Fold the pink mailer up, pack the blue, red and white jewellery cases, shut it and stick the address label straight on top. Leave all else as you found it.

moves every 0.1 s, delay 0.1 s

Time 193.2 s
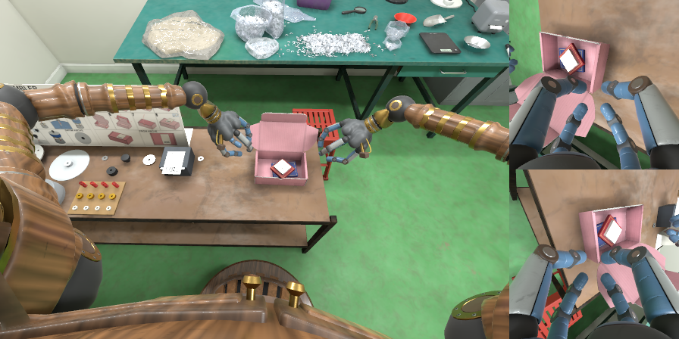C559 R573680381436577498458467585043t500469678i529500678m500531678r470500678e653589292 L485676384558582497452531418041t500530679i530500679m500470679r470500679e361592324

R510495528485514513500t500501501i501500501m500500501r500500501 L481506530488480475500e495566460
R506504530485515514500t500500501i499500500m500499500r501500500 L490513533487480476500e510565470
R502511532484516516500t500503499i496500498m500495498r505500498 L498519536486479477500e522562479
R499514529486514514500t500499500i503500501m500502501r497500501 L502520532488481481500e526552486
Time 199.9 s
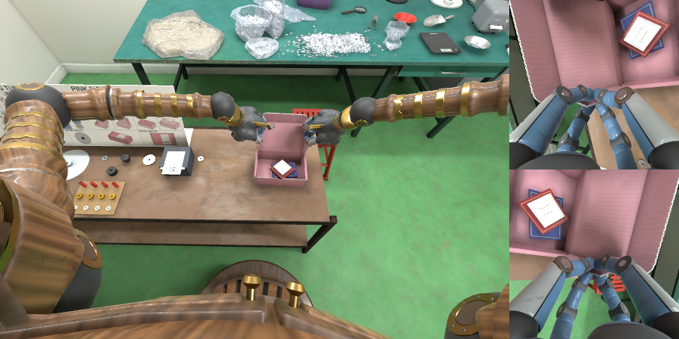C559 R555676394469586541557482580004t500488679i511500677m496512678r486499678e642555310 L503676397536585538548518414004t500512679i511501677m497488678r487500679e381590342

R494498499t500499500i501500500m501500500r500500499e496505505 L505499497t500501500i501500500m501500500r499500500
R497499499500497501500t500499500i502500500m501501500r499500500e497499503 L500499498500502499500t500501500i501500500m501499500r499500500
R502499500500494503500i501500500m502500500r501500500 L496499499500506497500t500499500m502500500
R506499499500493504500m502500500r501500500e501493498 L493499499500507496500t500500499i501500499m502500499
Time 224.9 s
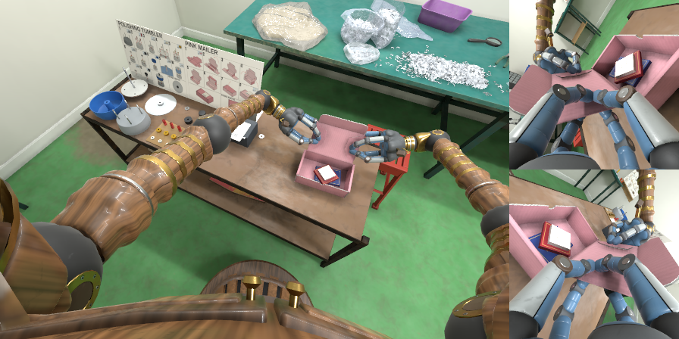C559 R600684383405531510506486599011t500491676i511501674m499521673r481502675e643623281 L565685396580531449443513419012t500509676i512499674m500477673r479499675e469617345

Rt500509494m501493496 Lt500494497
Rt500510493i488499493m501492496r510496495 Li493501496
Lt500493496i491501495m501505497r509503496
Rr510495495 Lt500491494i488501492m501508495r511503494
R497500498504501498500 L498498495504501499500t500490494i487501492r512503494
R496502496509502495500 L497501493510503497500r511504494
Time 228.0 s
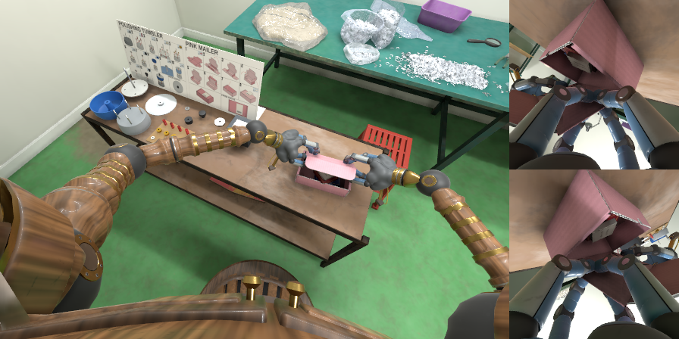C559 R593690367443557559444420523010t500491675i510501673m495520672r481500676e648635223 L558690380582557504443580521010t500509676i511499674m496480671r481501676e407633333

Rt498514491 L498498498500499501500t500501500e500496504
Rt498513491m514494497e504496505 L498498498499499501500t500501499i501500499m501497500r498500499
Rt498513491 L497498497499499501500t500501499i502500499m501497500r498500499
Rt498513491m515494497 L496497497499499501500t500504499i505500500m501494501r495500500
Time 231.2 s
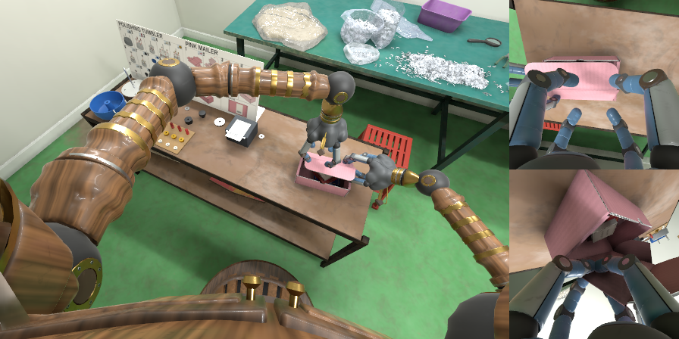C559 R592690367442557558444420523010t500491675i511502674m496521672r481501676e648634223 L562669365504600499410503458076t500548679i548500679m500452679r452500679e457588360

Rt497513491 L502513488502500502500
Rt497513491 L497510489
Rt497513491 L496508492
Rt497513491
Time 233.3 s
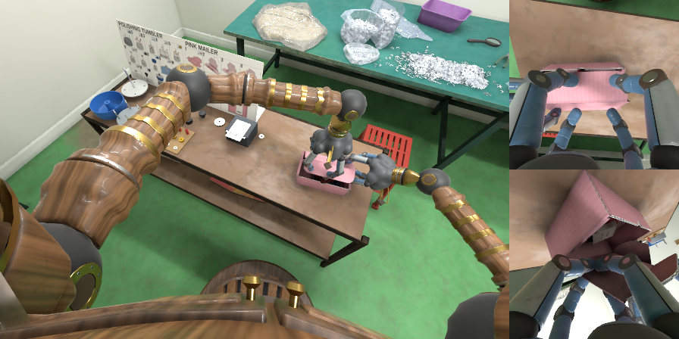C559 R592690366441559556439423518015t500488676i514501674m496522673r479501676e649632225 L563675361501600501409501458076t500548679i548500679m500452679r452500679e459590359

R501495495502496499500t500486500i511500502m502514503r491499501
R502495493501498501500t500482501i516499504m504519505r491499502 Li500501500
R503495492500499503500t500482502i517499505m503515505r494499503 Li500501499
R506496491500499504500t500494502i514500504m502506503r499499502
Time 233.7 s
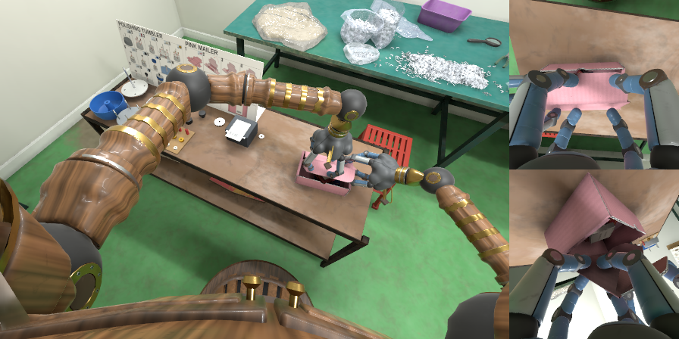C559 R593688364439558554439422515045t500472677i526500677m499537676r471500677e649632223 L563675361501600501409501458076t500548679i548500679m500452679r452500679e459590359

R510495489501499505500i509501503m501499502r500500501
R513495488501499507500t500503501i505501502m500497501
R517495487501500507500t500499500i499501499r498500500
R522495486501501507500t500499500i496500499m500495500e492507486 Li500499500
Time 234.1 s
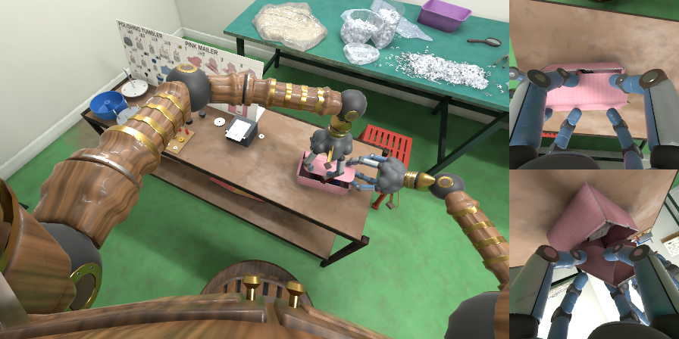C559 R598687359434552554446417514049t500470679i537500680m500538679r470500679e645635217 L563675361501600501409501458076t500548679i548501678m500452679r452500679e459590359

R526495487500502508500i495500499m500495500r499500500e495504490 Le502497500
R527497491498502507500m500495500e499501498
R524501501492500506500t500501500i497500499m500498500r502500500e505498518
R519505515483496504500t500506498i492500496m500493497r509500497e511495545 L499500500
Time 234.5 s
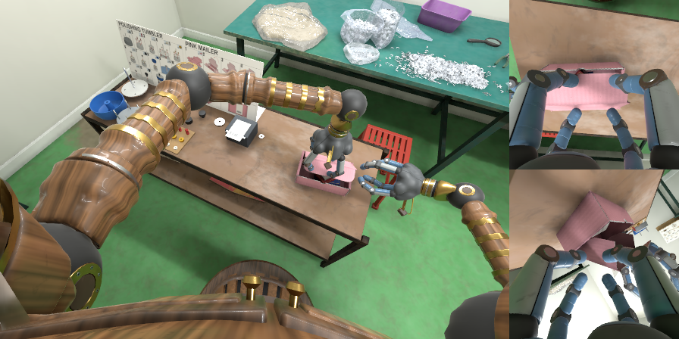C559 R611685356430546554457412519045t500469679i532500679m500533679r469500679e645636216 L563675361501600501409501458076t500548679i548500678m500452679r452500679e459589359

R514508524478494502500t500501499i497500499m500498499r501500499e512494564
R510509527477494501500t500499501i501500501m500499501r498500501e509492568
R508509525478495500500e508486568
R507508524479495500500m500500501e508477569 Li500500501
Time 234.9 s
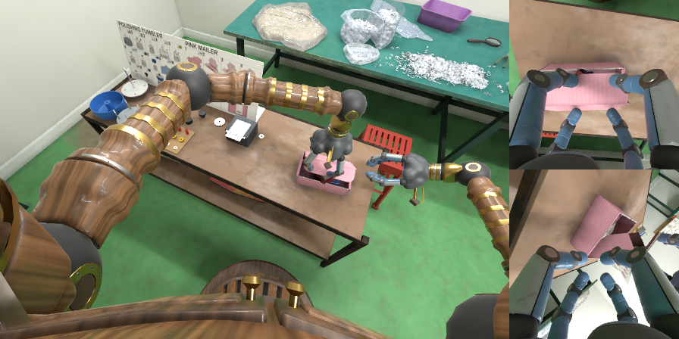C559 R616689364424556533458419540042t500470679i529500678m500531679r471500678e649632242 L563675361501600501409501458076t500548679i548500678m500452679r452500679e459589359

R508507523481495500500e505474568
R507507521483495500500i501500500e498475567 Li500501501
R507506520483496499500
R506506519484496499500
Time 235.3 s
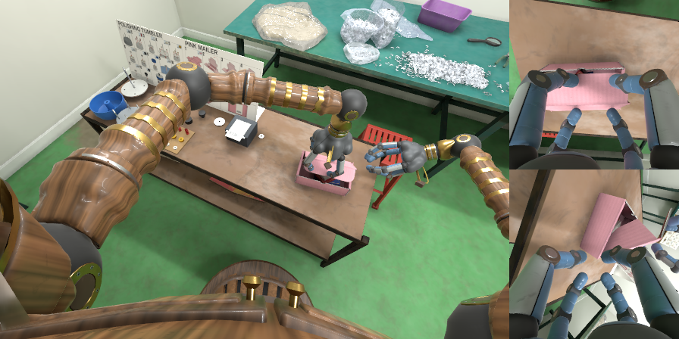C559 R620693373421561510455432558042t500469679i531500679m500531679r470500679e649621271 L563675361501600501409501458076t500548679i548500679m500452679r452500679e459589359

R504505516486496500500
R502503512490497500500
R501501505495499499500 Li499500499
R500499500
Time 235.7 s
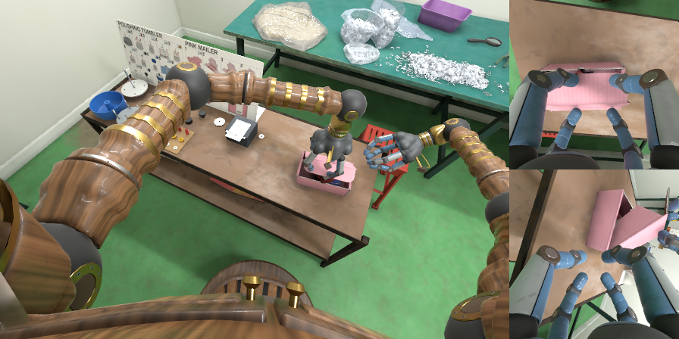C559 R622696378421561495452444568042t500469679i531500679m500531679r470500679e641616290 L563675360501600501409501458076t500548679i548500679m500452679r452500679e459589358

hold
hold
hold
R494504505 Li501500500
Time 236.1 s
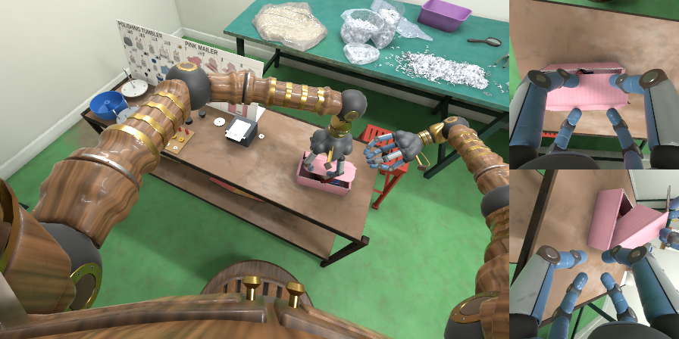C559 R622696379421561495452444568042t500469679i531500679m500531679r470500679e641616291 L563675361501600501409501458076t500548679i547500678m500452679r452500679e459589359

R489510511
R484514516
R482516520 Li501500501
R477515519
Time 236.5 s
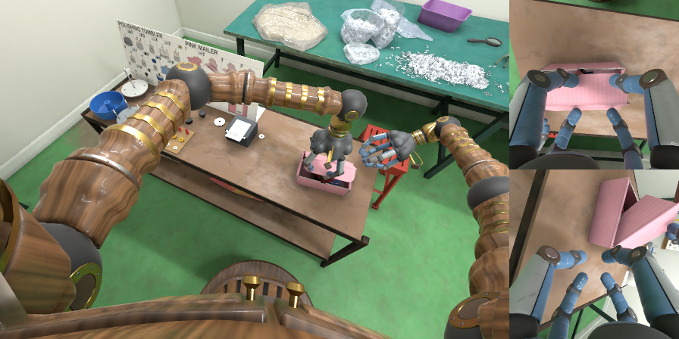C559 R618701385421561495452444568042t500469679i531500679m500531679r470500679e631617303 L563675361501600501409501458076t500548679i548500678m500452679r452500679e459589359

R472511514
R472507508500501499500
R473504502500503499500e509509484 Li499500500
R479501497501508499500
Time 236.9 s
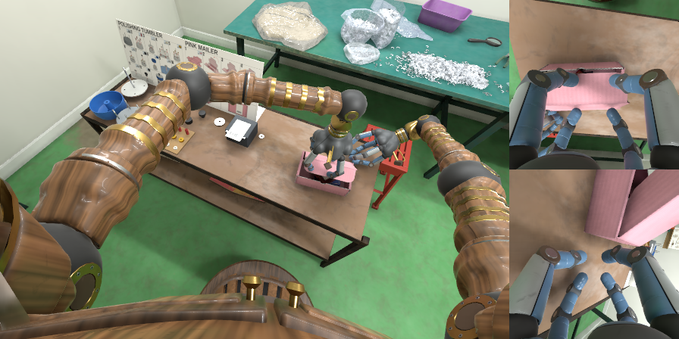C559 R606706391421561495453445569042t500469679i531500679m500531679r470500679e628619304 L563675360501600501409501458076t500548679i548500679m500452679r452500679e459589358

R489499492501512500500
R495498490501514500500
R497498491500513500500 Li500499500
R498498493500510501500
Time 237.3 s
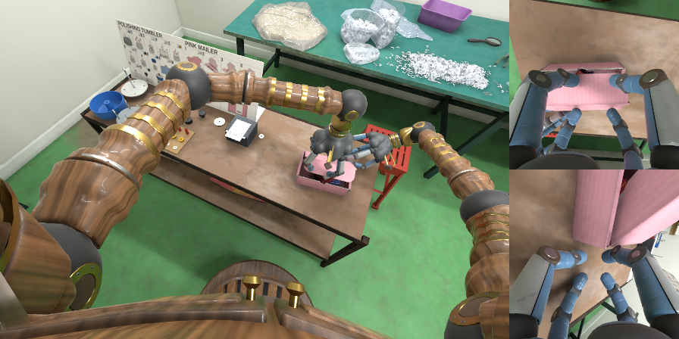C559 R602706389422562509464445575042t500469679i531500679m500531679r470500679e639626284 L563675361501600501409501458076t500548679i547500679m500452679r452500679e459589359

R499499496
hold
R499499499
Ri501498501
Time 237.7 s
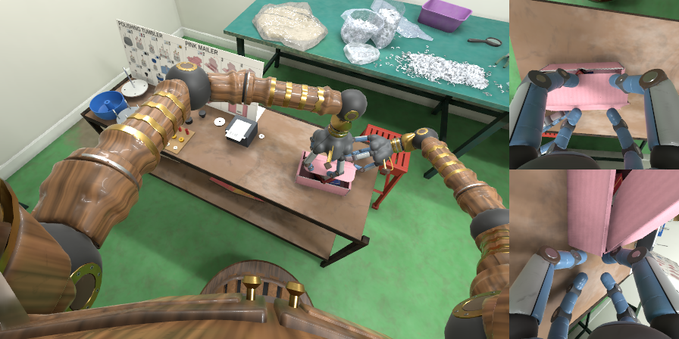C559 R602706388422562513469445577042t500469679i530501678m500531679r470500679e640627281 L563675361501600501409501458076t500548679i548500679m500452679r452500679e459589359

hold
hold
hold
R500499499
hold
Ri501497500
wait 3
L499502499501500500500i501500500
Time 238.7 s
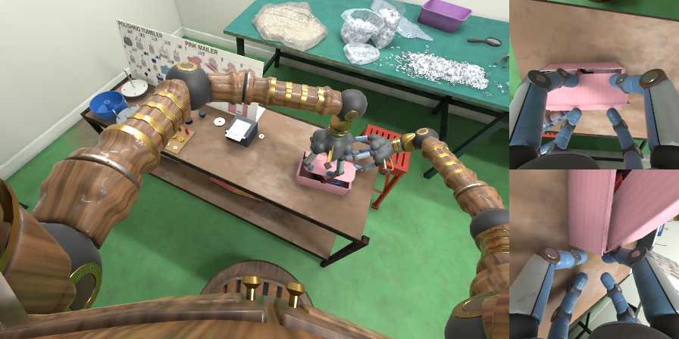C559 R602706388422561513469445577042t500469679i531500679m500531679r470500679e640627281 L563675361501600501409501458076t500548679i548500679m500452679r452500679e459589359

L500506500503499499500
Ri501497500 L500510500504498499500
L500512501505498499500i500498500
L500513502507498498500
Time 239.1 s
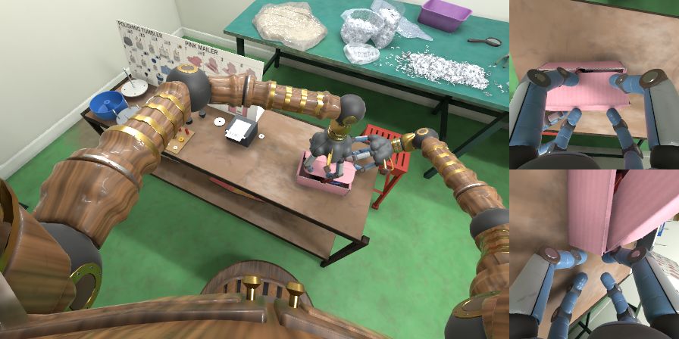C559 R602706388422561513469445577042t500469679i531500679m500531679r470500679e640627281 L563679361502600506410504456076t500548679i550502679m500452679r452500679e459591358

L501513503508499497500i498497499
L501512506
L502510509i497496499
L502510508
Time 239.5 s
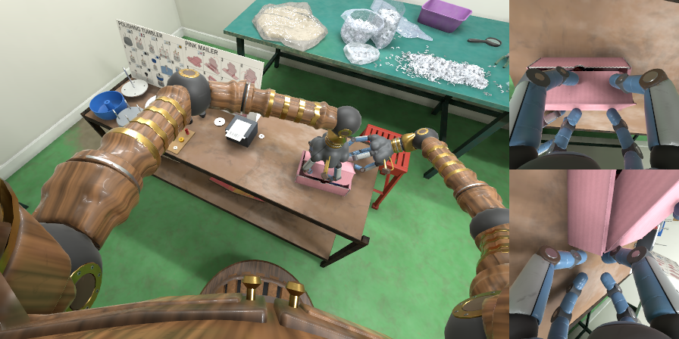C559 R603706388422561513469445577042t500469679i530500679m500531679r470500679e640627281 L565685364504599513411509456077t500548679i550502679m500452679r452500679e459594358

L501511505503499499500i496495500e503504498
L499512499508500497500i495495500m501500500e499504499
L497513494512500496500e496506499
L497512493511500496500t500498499i495495499e497506499
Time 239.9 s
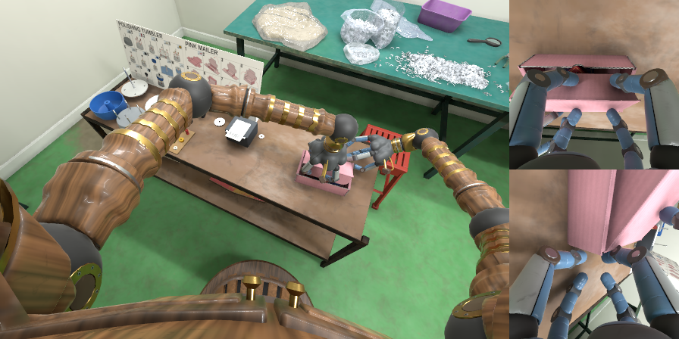C559 R603706388422561513469445577042t500469679i530500678m500531679r470500679e640627282 L564689364507597523411517457078t500549679i549501679m499452679r452499679e458595357

L498509494507499497500
Ri502497501 L498505496r501502500
Lt500498500i495495498m502501500
L499501499500500500500m503501500r503503500
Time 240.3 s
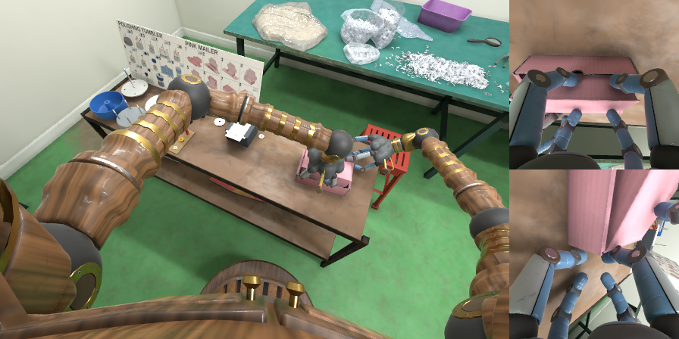C559 R603706388422561513469445577042t500469679i531500679m500531679r470500679e640627282 L564691363510595530412522458077t500548678i549501679m498451679r451498679e458596357

Ri502497501 Li494495498r503504500
Lm504502500
Lt500499500
L499500499496500501500i494495498r504505499
L498501498492501502500m505502500
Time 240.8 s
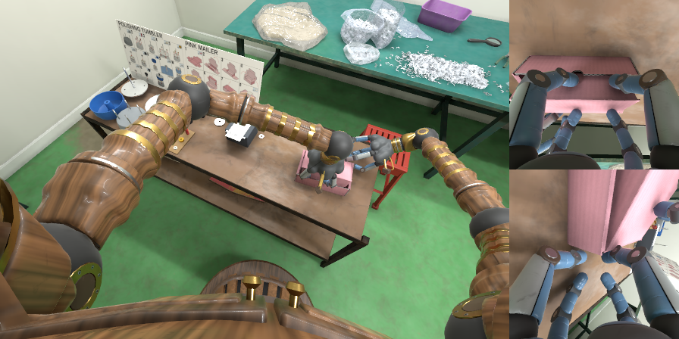C559 R603706388422561513469445577042t500469679i531500679m500531679r470500679e640627282 L564691363509595530411522459077t500547679i549500679m498451679r451498679e458596357

L497501497488501504500i494495499
L497502495486501505500i494496499m505503500
L497504494485501505500i494497499r503503500e508502498
L498505494486501504500t500501500m503504499r502501500
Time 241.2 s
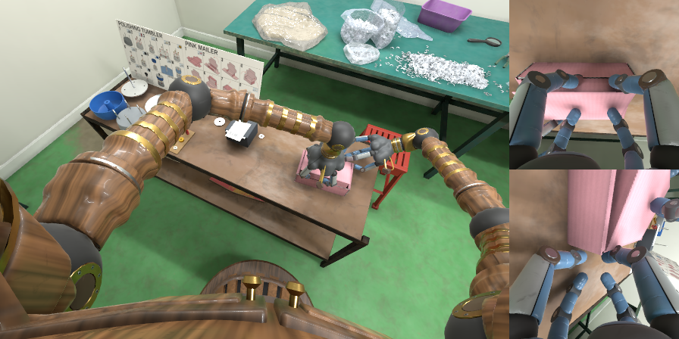C559 R603706388422561513469445577042t500469679i531499679m500531679r470500679e640627281 L563692361504599513410509458076t500547679i545497678m501451679r454503678e459597357

L500505501490500503500i499500499r499498500
Ri501499500 L502506507494500502500i504503501m501502499r498497500
L502505508i505504501m499501500r497497500
Ri501500500 L501503506i504503501m498499501r497497501
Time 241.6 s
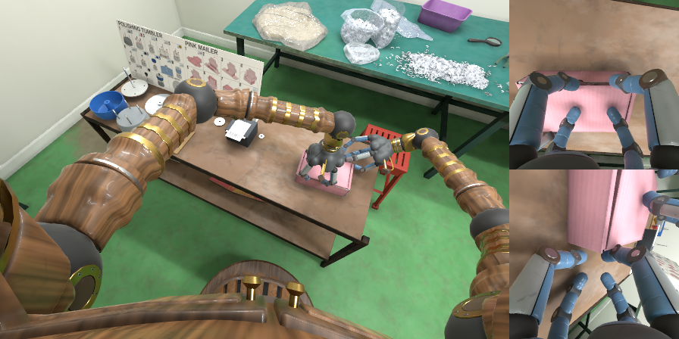C559 R602706388422561513469444577042t500469679i532498679m500531679r470500679e640627281 L564695362500600500409500458073t500548679i545499678m504455678r455502678e462599355

Ri501500500 L500502503i502501500m497498501r497497501
Lm497497501r497498501
Ri501501500 Lm497496501
Lm497496501r497499501
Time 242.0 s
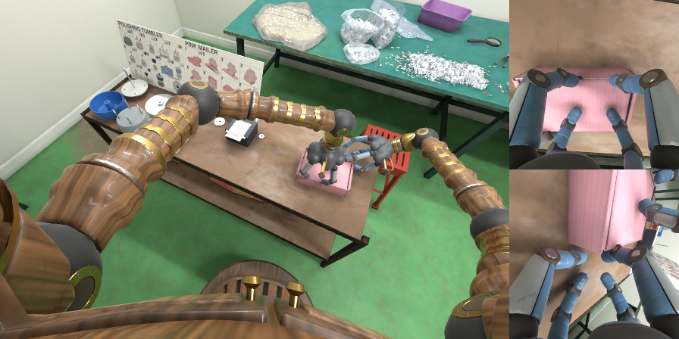C559 R602706388422561513469444577042t500469679i532499679m500531679r470500679e640627281 L564695363500600500409500458074t500548679i548500679m501454678r453499678e463599355

Ri500501500 Lm497496501r497499501
Li499500500m498496501
R500498499i499500500 L499500500r497500501
R506495500500497500500i499500500 L499494500m499496501r497500501
R513491501500493499500t500499500i500501500m500501500r498500500 L499487500t500497500i498500500m500501501r501501501
R518485501500490498500e495478531 L495478500502502501500t500492500i492500500m501509500r509501500
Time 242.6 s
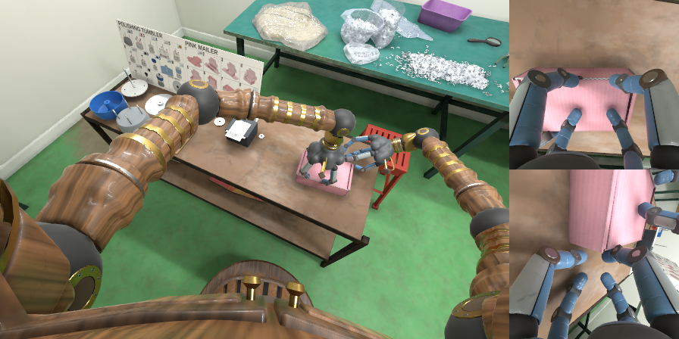C559 R605705388422561511467444576042t500469679i531500679m500531679r470500679e639625285 L564694363500600500409500458077t500548679i547500679m499451679r451499679e462598356

R521481499500489496500r499500500 L490473500504505502500t500488500i488500500m501513499r514501499
R516479495500495493500 L482476501507509503500t500488500i488500500m501514499r514500499e490480507
R509479490500502490500i500499500 L474483502509512504500t500488500i488500500m500513500r513500500e485480507
R505479487500506488500 L469486502511514505500t500496498i495500498m500505498r506500498e483479507
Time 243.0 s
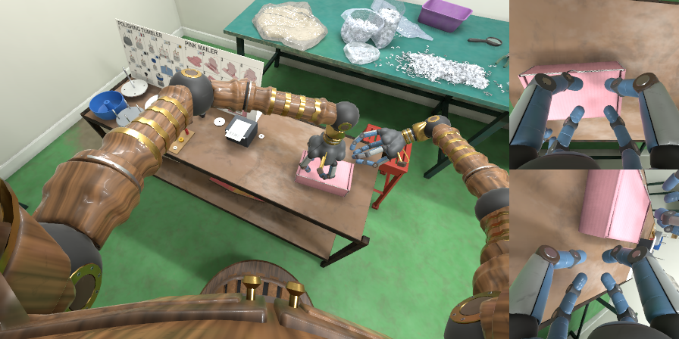C559 R613697386428569504455449573044t500468679i532500679m500532679r468500679e645617284 L556684364497599511405500470047t500532679i534500679m500466679r466500679e457589358

R503478486501508487500 L465488503513516505500t500499500i499500500m500501500r501500500e480477507
R501479485501509486500 L462489504514518506500t500498500i496500500m500504500r503500500
R501477485501511485500 L458489505516519507500t500496499i494500498m500507498r507500498
R500476484501511484500 L453490507517522508500t500490495i485500493m500515493r516500493e476473504
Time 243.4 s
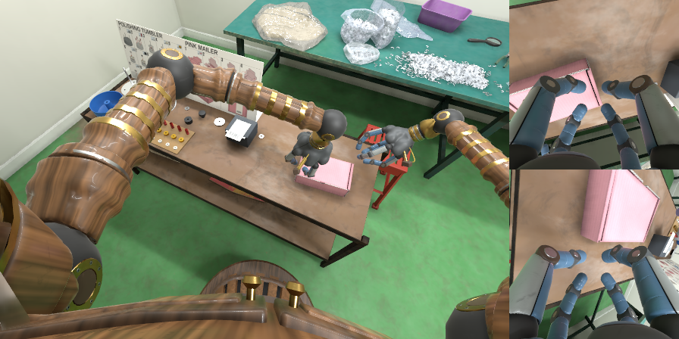C559 R615690381443581512455457578044t500468679i532500679m500532679r468500679e657609268 L543679367495595530400497492041t500530678i531500679m500470679r470500679e446579362

R498478485501510483500 L449493509518523508500t500501500i501500500m500499500r499500500e473471503
R496481488500509484500e514467495 L447497512519523508500t500498500i497500499m500503499r503500499e472474501
R493485492499507485500 L446503514519523508500t500504503i506500504m500494504r494500504e471480499
R493488496499505485500 L446506516519524508500t500499500i499500500m500501500r502500500e471483498
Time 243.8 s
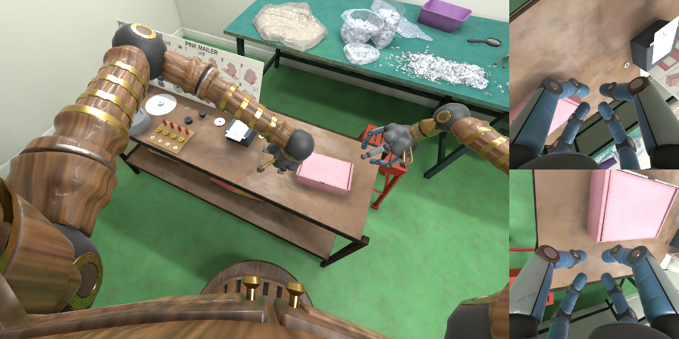C559 R615682376471593520457468585044t500468679i532500679m500532679r468500679e664595263 L518678374502580560406481528031t500526677i525500676m500476676r476500676e432568363

R491490498499504485500e501488511 L446509517519524508500t500494497i490500496m500510496r510500496e470486497
R490491497499504485500e499479521 L445510517519523508500t500499500i499500500m500501500r501500500e469491496
R491490498499503486500 L450508516518521507500t500496499i495500498m500505498r505500498e463501493
R493492498499503489500 L458508514515517506500t500505503i508500504m500492504r491500504e457511491
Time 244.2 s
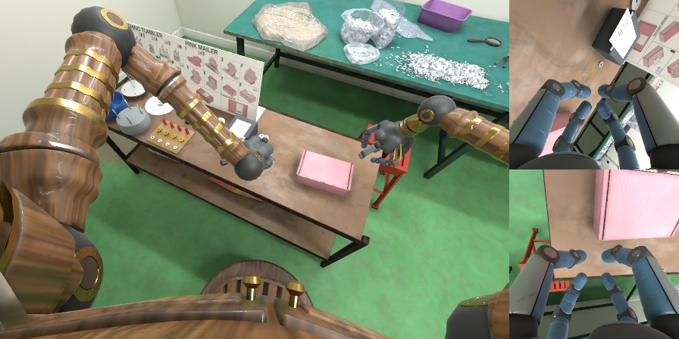C559 R612678375493598521457479587044t500468679i532500679m500532679r468500679e664584270 L496681383518562576424459551025t500524677i521500676m500479676r480500676e417563360

R494494497499503491500e497498511 L464509512512515505500e451517486
R495495498500502492500e495493515 L467511514511514504500e439527479
R496495499500501494500 L468513517511513503500e428536468
R496496499499501496500 L468517520510512503500e433538463
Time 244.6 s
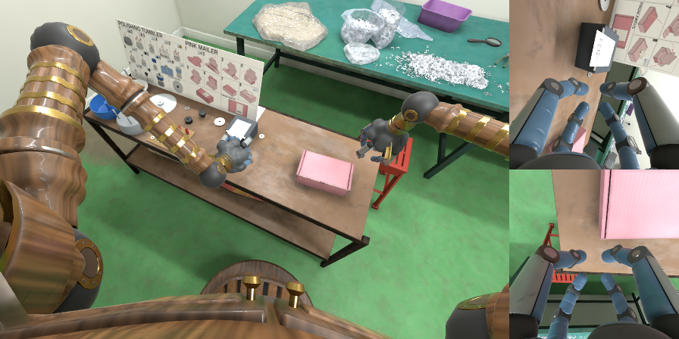C559 R611676374504598520457483589044t500468679i532500679m500532679r468500679e663581275 L483684388529552580438446557035t500528679i527500678m500473679r473500679e392573351

L470520522509511502500e447535464
R500499499500500499500 L475521521507509502500e463530470
L482517516505506501500e477522479
R500500499 L489510511503504500500e488513488
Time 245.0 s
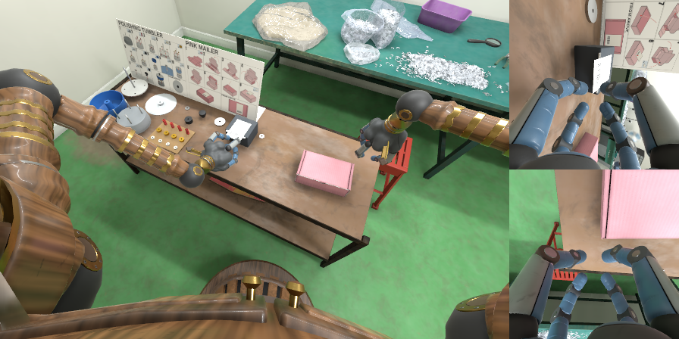C559 R611675374507598520458485589044t500468679i532500679m500532679r468500679e663580277 L472693397539544581449437558036t500528679i528500679m500473679r472500679e375585339

L495504505e494506494
Le500502499
hold
hold
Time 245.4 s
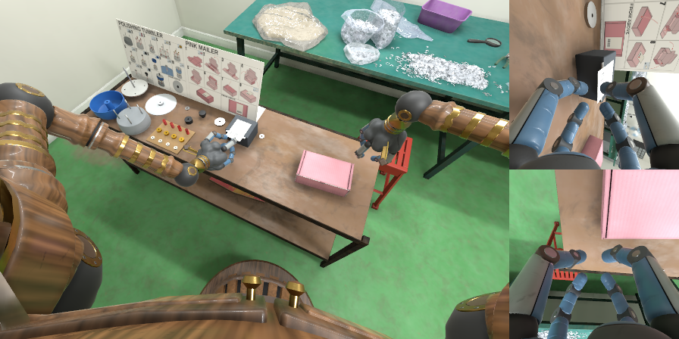C559 R611675374507598520458485589044t500468679i532500679m500532679r468500679e663580277 L470695399541542581450436559036t500528679i528500679m500473679r472500679e373587337

hold
hold
L501498500
hold
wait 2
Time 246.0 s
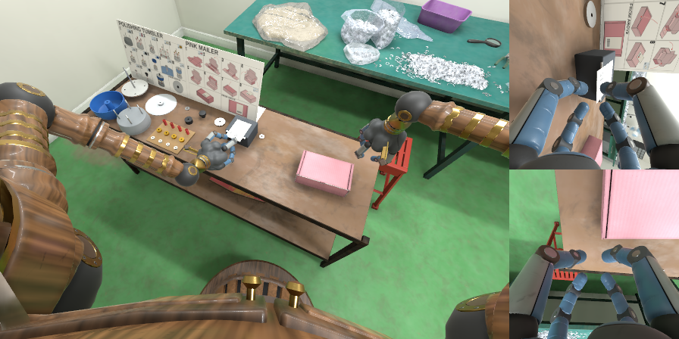C559 R611675374507598520458485589044t500468679i532500679m500532679r468500679e663580277 L471695399541542581450436559036t500528679i528500679m500473679r472500679e373586337

L504503507e501511498
L508507516501499501500e500520495
L510507520e500524493
L510502520500500500500e500518494
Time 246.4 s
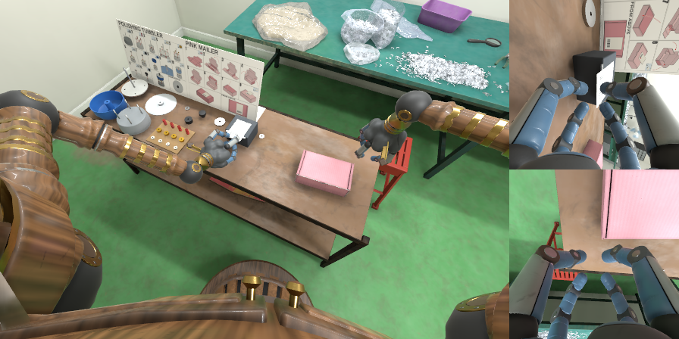C559 R611675374507598520458485589044t500468679i532500679m500532679r468500679e663580277 L474697405540542581450435558036t500528679i528500679m500473679r472500679e373593335

L507500516e500514495
L505499511e501510497
Le501505499
L500499501
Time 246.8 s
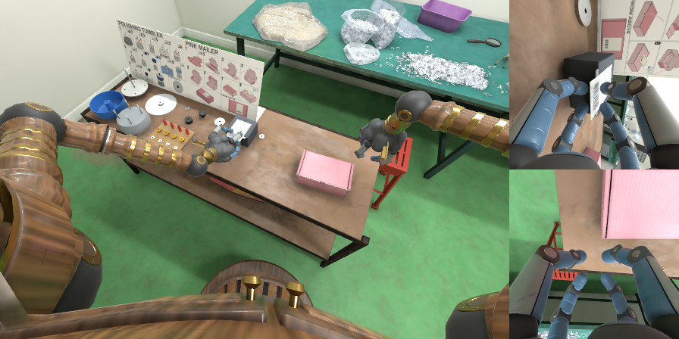C559 R611675374507598520458485589044t500468679i532500679m500532679r468500679e663580277 L477697410540542581450436558036t500528679i528500679m500473679r472500679e373597334

hold
Lt500495500i496500500m500505500r505500500
hold
Lt500495500i495500500m500505500r505500500
Lt500495500i495500500m500505500r505500500
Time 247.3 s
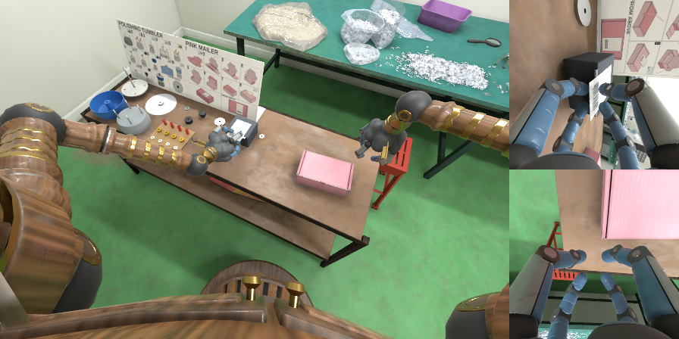C559 R611675374507598520458485589044t500468679i532500679m500532679r468500679e663580277 L476697411540542581450436558028t500524679i525500679m500476679r476500679e373597334

Lt500495500i495500500m500505500r505500500
Lt500495500i495500500m500505500r506500500
Lt500495500i495500500m500506500r506500500
Lt500495500i495500500m500505500r506500500
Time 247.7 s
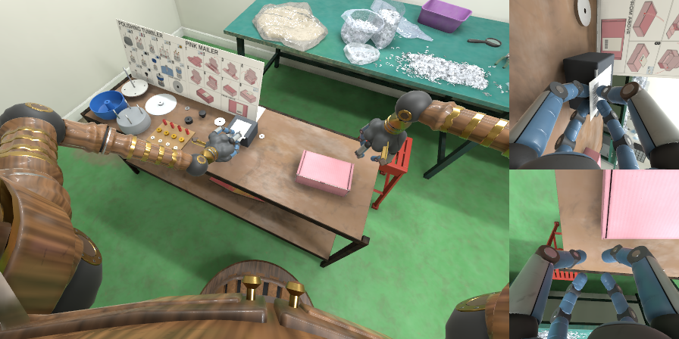C559 R611675374507598520458485589044t500468679i532500679m500532679r468500679e663580277 L476697411540542581450436558016t500518679i519500679m500482679r482500679e373597334

Lt500495500i495500500m500506500r501500500
Lt500500499i494500500m500506500r500500499
Li494500500m500506500
Li494500499m500507499
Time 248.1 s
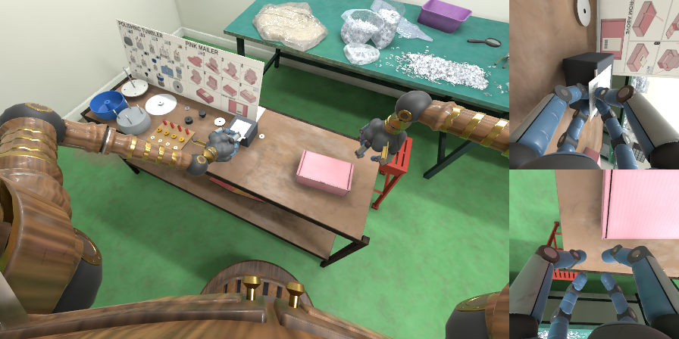C559 R611675374507598520458485589044t500468679i532500679m500532679r468500679e663580277 L476697411540542581450436558009t500515679i514500680m500487680r483501679e373597334

Li493500499
Lt500497499i495500497m501506496r505499498
Lt500494497i491499494m501510493r509499495
Lt500491496i487499491m501514491r513499493
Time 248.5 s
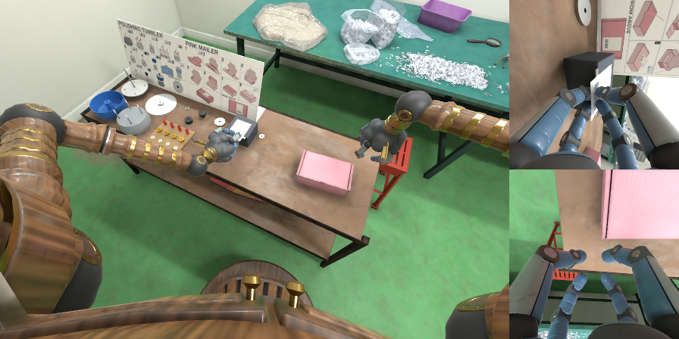C559 R611675374507598520458485589044t500468679i532500679m500532679r468500679e663580277 L477697411541542581450436558007t500515679i511501680m499489680r484501679e373597334

hold
Li488499493
Lr510497495
Lr509497495
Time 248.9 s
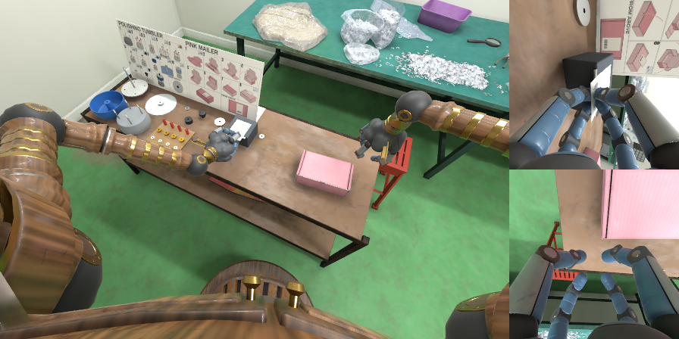C559 R611675374507598520458485589044t500468679i532500679m500532679r468500679e663580277 L476697411540542581450435558004t500514678i510500679m499490679r486502678e373597334

hold
L499500498
L498499496e496506494
L496498492e491508489
L494496488e489507487
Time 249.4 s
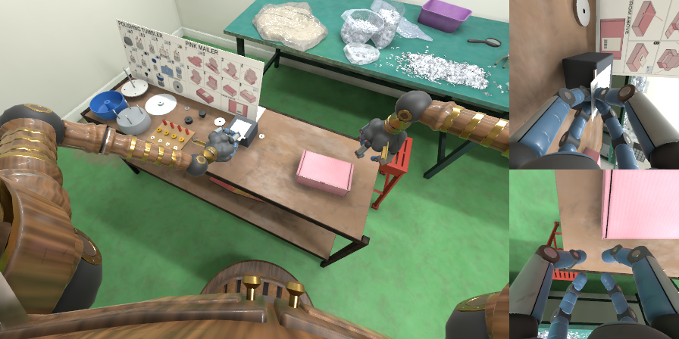C559 R611675374507598520458485589044t500468679i532500679m500532679r468500679e663580277 L476696410540542581450435558004t500514678i510501679m499490679r487502677e371599331

L493493484e486507484
L493491485t500494496r507497497e484509480
L493489485t500497498i492500496m502510495r503497499e484506481
L492487485
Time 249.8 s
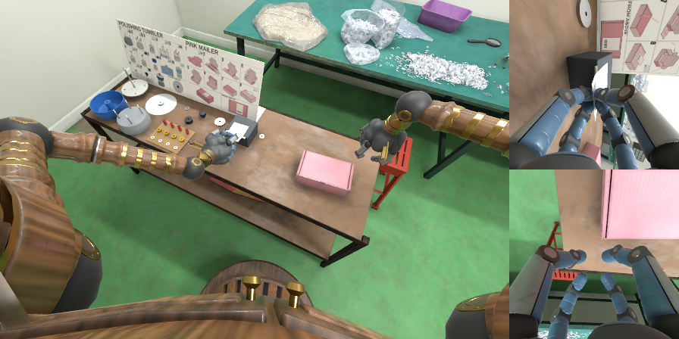C559 R611675374507598520458485589044t500468679i532500679m500532679r468500679e663580277 L473694404540542581450436558003t500513678i510500679m498490679r488502677e364601323

L491484483t500496498
L491479481i492499495
L494476479
L499474478t500495497i490499494m501512493r505497498
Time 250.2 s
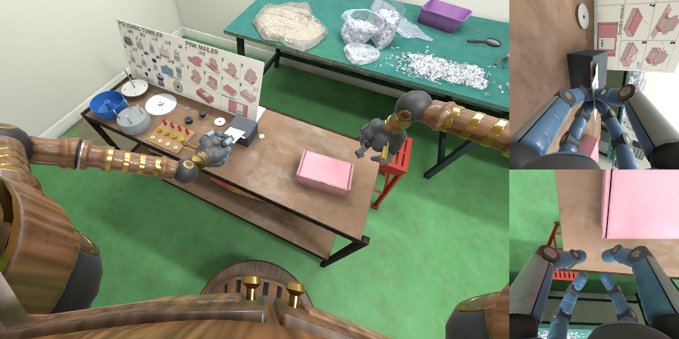C559 R611675374507598520458485589044t500468679i532500679m500532679r468500679e663580277 L470686397540542581450436558004t500513678i510500679m499490680r487502677e357595319

L511477477500499500500t500494496i489500493m501513492r506497497
L527482477501498500500t500493496i488500493
L543487477501497500500
L553491477500497500500e538530527
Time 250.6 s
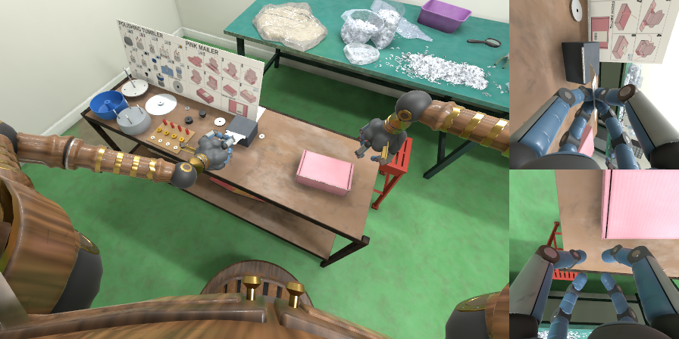C559 R611675374507598520458485589044t500468679i532500679m500532679r468500679e663580277 L477677387539542582449435557003t500513677i510501678m499491679r488502677e362597323

L557492476500497500500e546535528
L558492476500496500500t500495497i490499494m501511493r504497497e551540524
L558493475500496500500t500494497i489499494m501512493r505497497e555542520
R499499500 L557494476501497500500t501494496i489499493m501513492r506497497e559541517
